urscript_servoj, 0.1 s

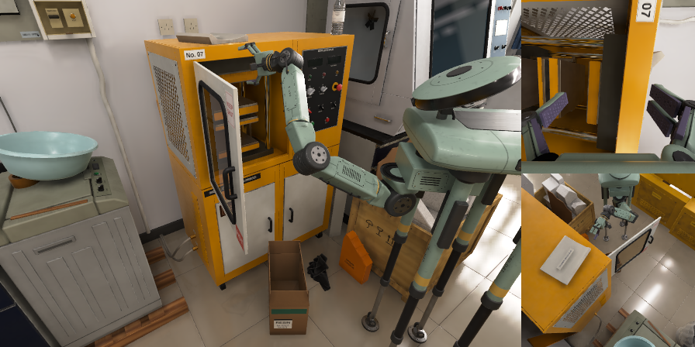R joints -21 115 46 75 114 66 -122, 838 -262 1423, 83 -53 -15, 15 -4 99, 120. Torso joints 602. Camera 517 884 1600, 19 -84 -51, -98 -21 -2
servoj([-0.3627, 2.0016, 0.7982, 1.3076, 1.9984, 1.1482, -2.1307])
rq_move(0)
set_torso([0.602])

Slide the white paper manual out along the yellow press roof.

servoj([-0.2507, 1.9833, 0.7554, 1.1990, 2.0927, 1.0522, -2.0228])
